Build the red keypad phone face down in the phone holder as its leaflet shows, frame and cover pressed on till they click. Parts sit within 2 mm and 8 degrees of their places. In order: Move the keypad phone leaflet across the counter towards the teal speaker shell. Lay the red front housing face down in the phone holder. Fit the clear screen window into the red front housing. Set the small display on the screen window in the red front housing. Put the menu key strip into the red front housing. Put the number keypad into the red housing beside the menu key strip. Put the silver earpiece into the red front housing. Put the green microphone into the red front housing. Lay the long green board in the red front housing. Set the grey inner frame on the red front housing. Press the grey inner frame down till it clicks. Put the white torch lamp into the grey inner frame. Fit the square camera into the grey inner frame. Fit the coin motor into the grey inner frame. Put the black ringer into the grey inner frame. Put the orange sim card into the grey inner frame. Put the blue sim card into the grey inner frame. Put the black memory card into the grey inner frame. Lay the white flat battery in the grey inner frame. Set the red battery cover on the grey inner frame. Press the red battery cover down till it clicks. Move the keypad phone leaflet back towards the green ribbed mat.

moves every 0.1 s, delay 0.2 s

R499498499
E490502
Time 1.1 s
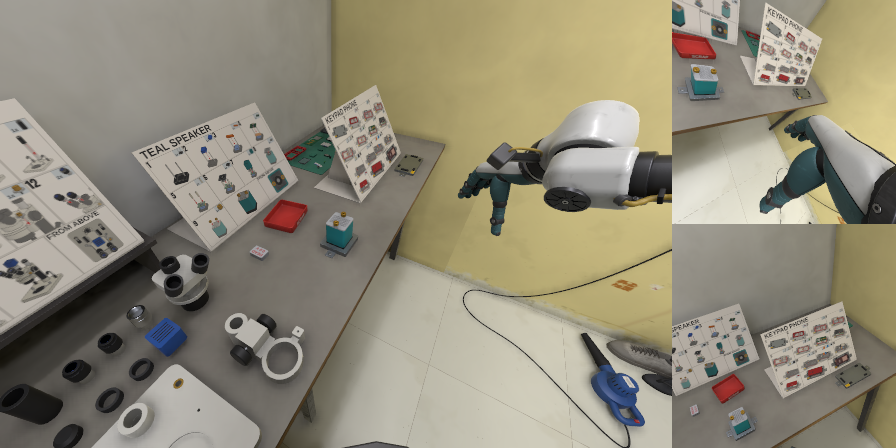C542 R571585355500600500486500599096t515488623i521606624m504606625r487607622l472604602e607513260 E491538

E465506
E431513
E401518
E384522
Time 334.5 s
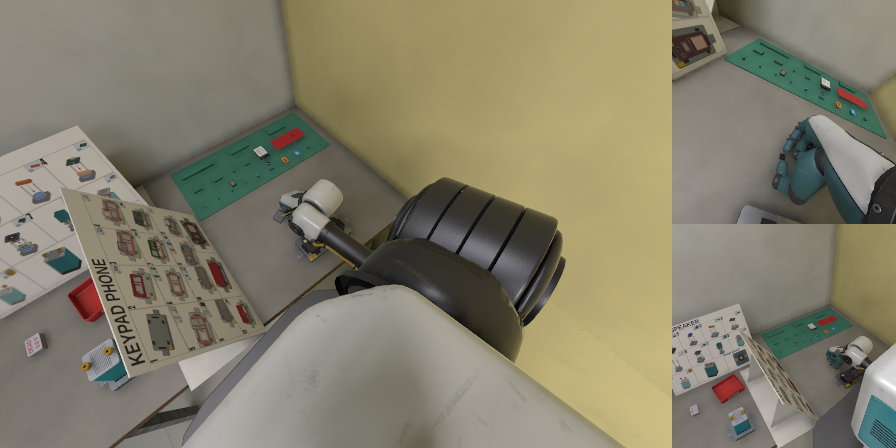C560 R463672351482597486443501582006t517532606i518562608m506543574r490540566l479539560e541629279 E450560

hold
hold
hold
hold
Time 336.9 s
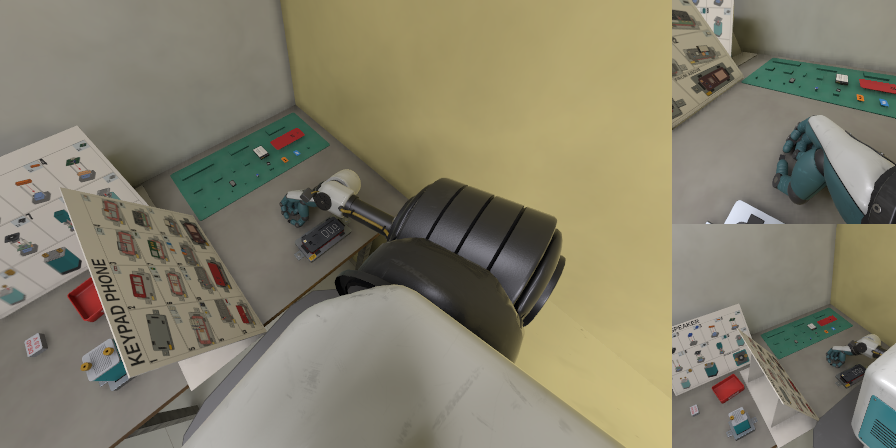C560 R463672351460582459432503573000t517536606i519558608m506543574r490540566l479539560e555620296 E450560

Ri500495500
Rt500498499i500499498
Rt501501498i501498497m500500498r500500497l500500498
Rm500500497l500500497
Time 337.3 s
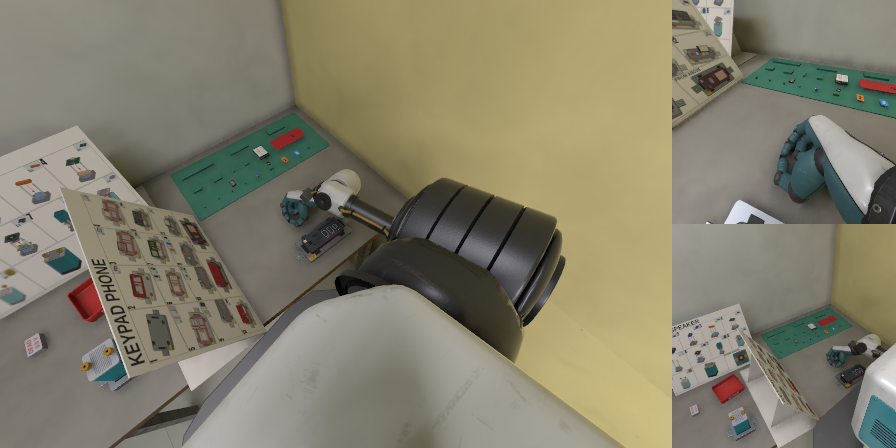C560 R463672351460582459432503573000t517535607i519555609m506543574r490540566l479539560e555620296 E450560

Rt500503499i500497500m500500497r500500497
Rm500500497r500500497l501500497
Rm500500497r500500497
Rt501504498i501497498m500500497l500501498
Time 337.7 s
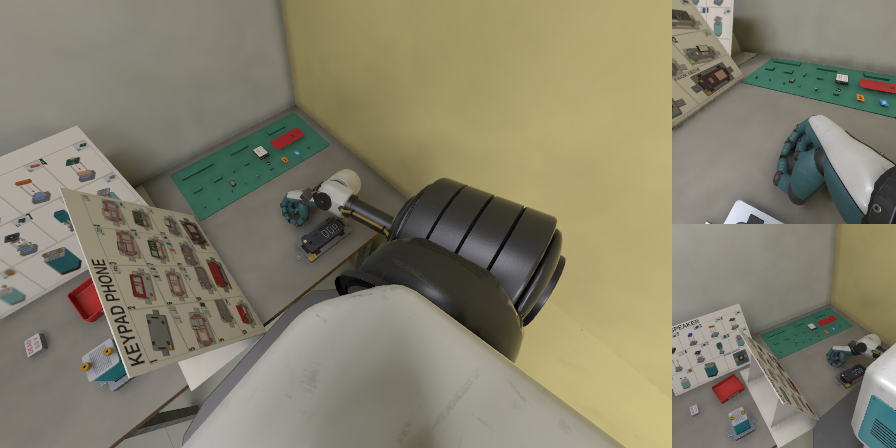C560 R463672350460582459432503573000t518535606i519555608m506543570r490540563l479539556e555620296 E450560

Rm500500497r500501498
R499499499t500503499m500501498l500501499
R499496500i500497499m500501500r500501499
R499493501501500499500m500500501
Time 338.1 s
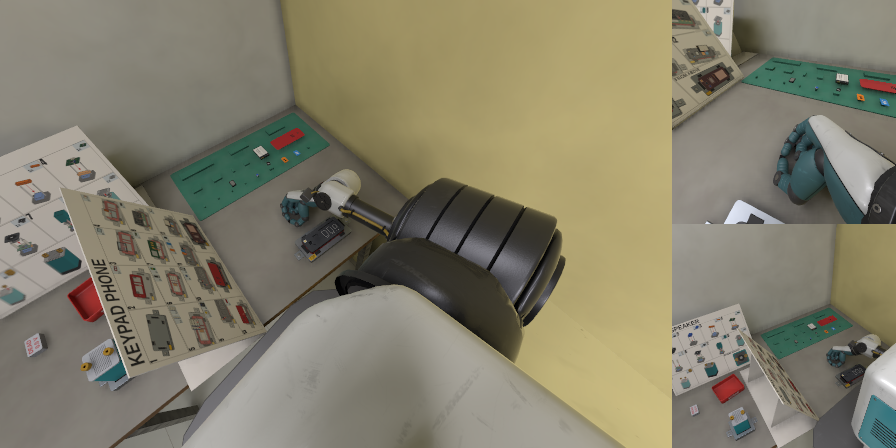C560 R463672350460582459432503573000t518535606i519555608m507544567r490541560l479540554e555620296 E450560

R499492505505500496500l500500501
R500492509508500493500
R500494510510500490500
R500495510512500488500
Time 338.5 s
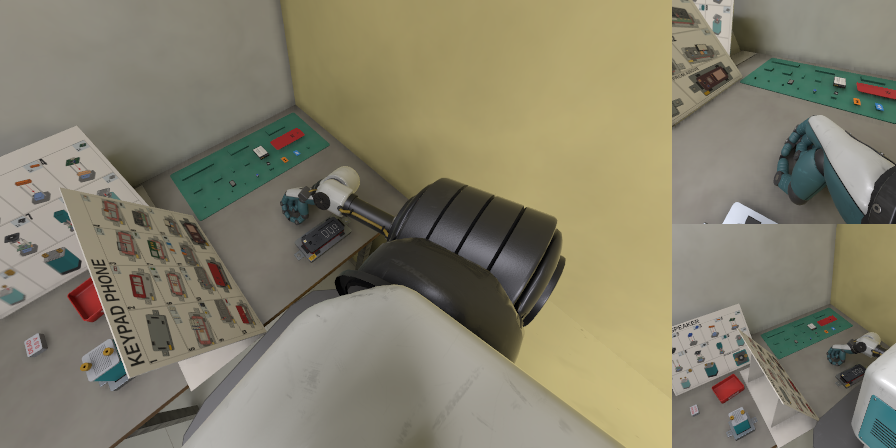C560 R463669353466588466432503573000t517535606i519555609m507544567r490541560l478540555e554620296 E450560

R500497510514500487500
R500497510515500487500
R501498510514500487500
R501498510514500487500
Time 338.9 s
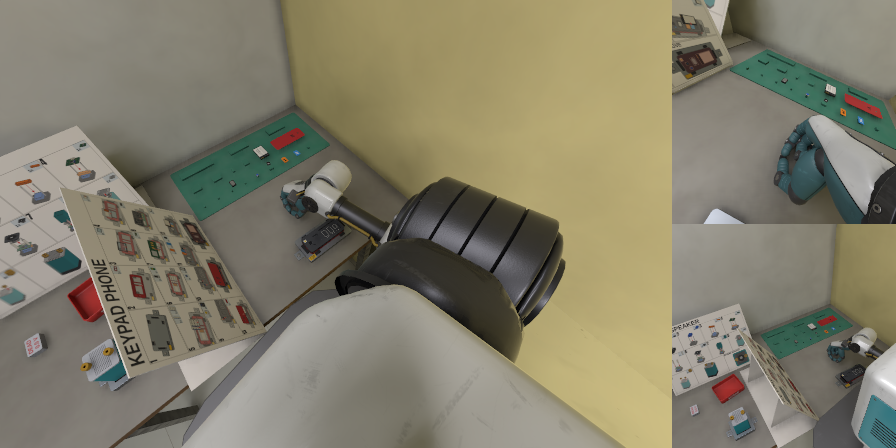C560 R464669358481596481433501574000t517535606i519555609m507544567r490541560l478540555e547625292 E450560

R501499510515500487500
R500499510515499487500
R501499510515500486500
R501499510515500486500
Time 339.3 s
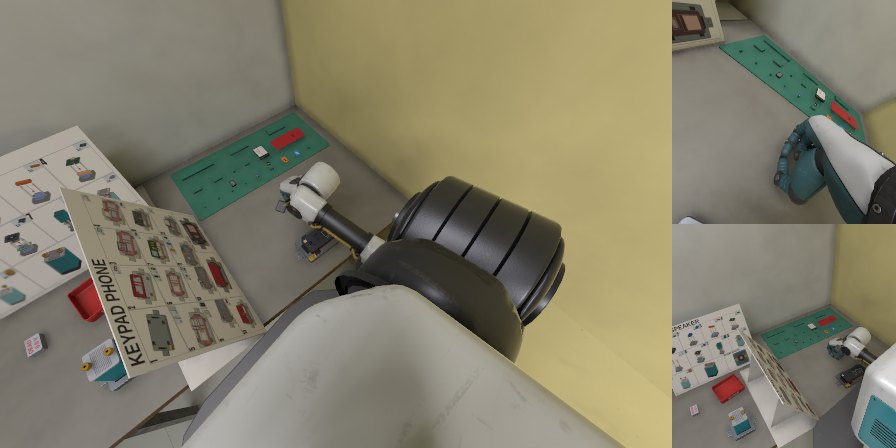C560 R466669363499600501432499574000t517535606i519555609m507544567r490541560l478540555e537629287 E450560

R501499509514500487500i501497498
R501499510514500487500l501500500
R501500510515500487500
R501500509515500487500
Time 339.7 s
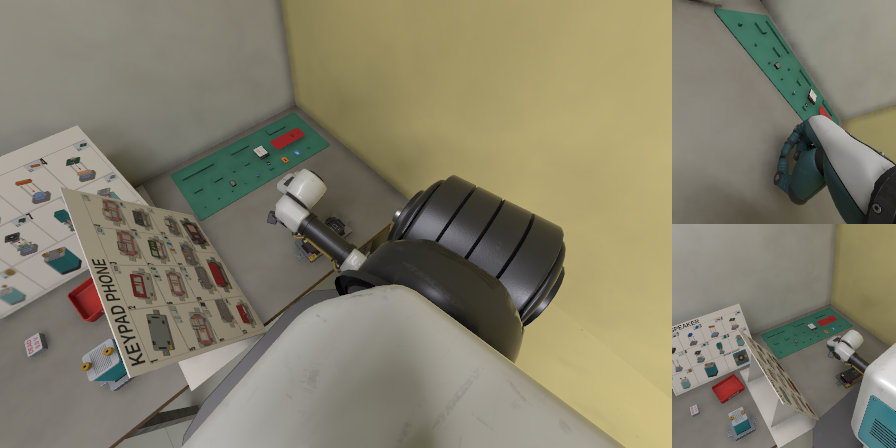C560 R468669368518596521432497573000t517535606i519555608m507544567r490541560l478540555e527631282 E450560

R501500509515500487500r500500501
R501500510515500486500
R501501510514500486500
R501500511514500487500
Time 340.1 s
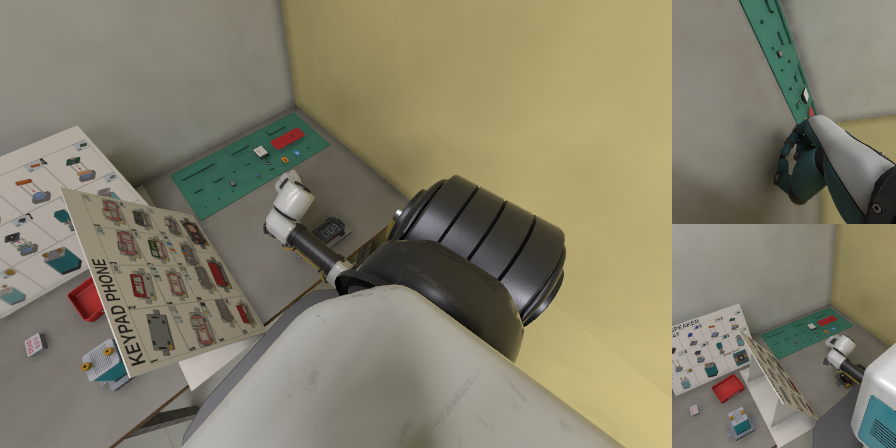C560 R469669373536585539431495573000t517535606i519554608m507544568r490541560l479540555e521631278 E450560

R502500511515500487500
R502501509514500488500
R501500505509499492500
hold
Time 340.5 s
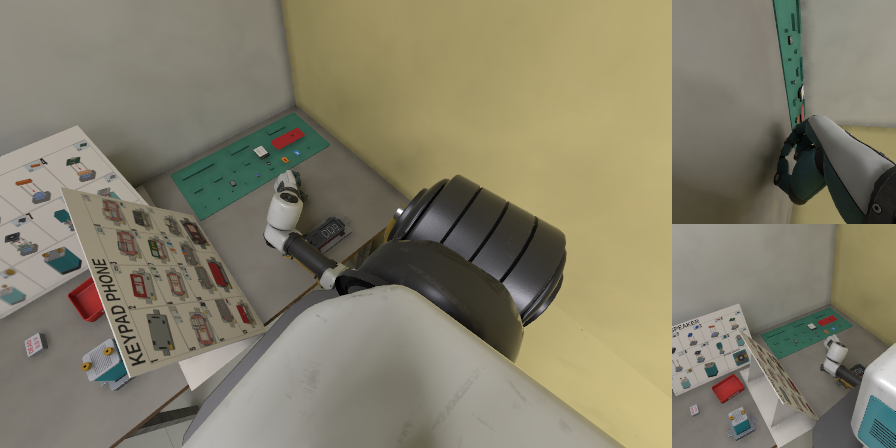C560 R471669379550567554431494572000t517535606i519554608m507544568r490541561l479540555e517631278 E450560

R500498500
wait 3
R500498499
R501498499
hold
hold
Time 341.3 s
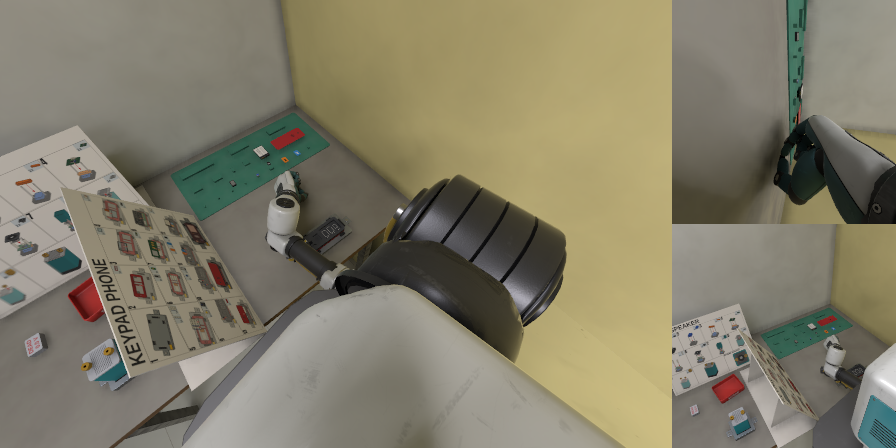C560 R471669379552564557430494571000t517535606i519554608m507544568r490541561l479540555e517631278 E450560

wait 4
R499501499
R499502499
R499502499
R500501499
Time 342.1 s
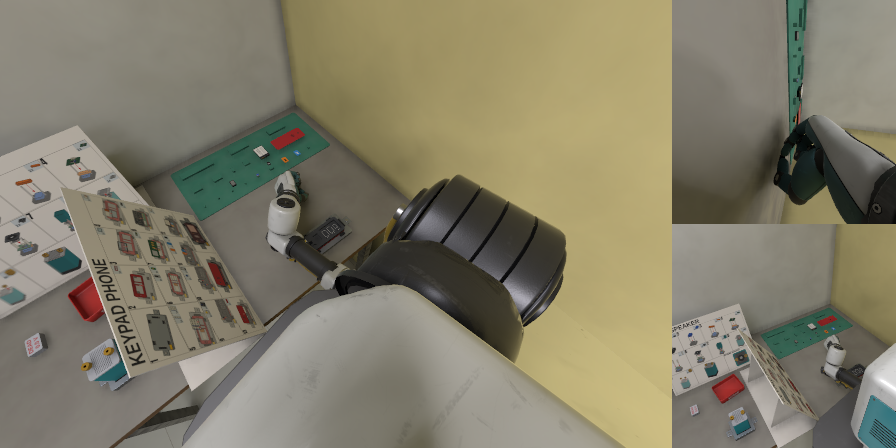C560 R471670379552564557430494571000t517535606i519554608m507544568r490541561l479540555e517631278 E450560

hold
R500500499t501502499i500498499
Rt500501500i500499500
Rt500499500i500501500
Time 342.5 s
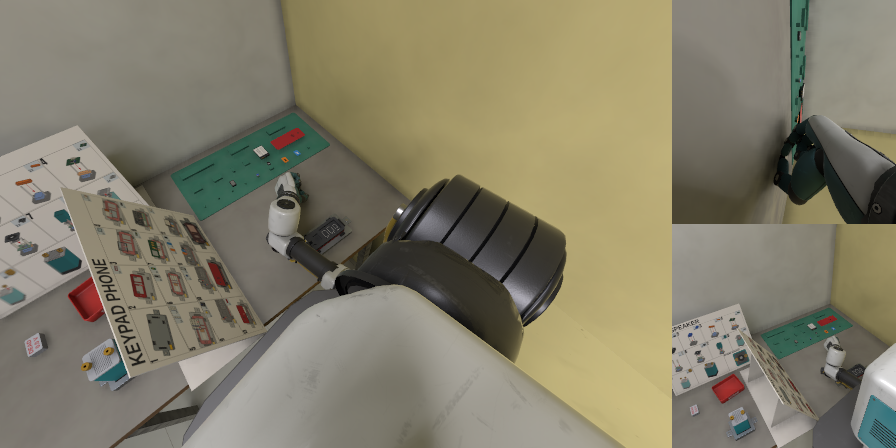C560 R471670379552564557430494571000t517535606i519554608m507544568r490541561l479540555e517631278 E450560

Rt500496501i500503500
Rt500494501i500505500
Rt500498500i499506500m500500503r500500502l500500502
hold
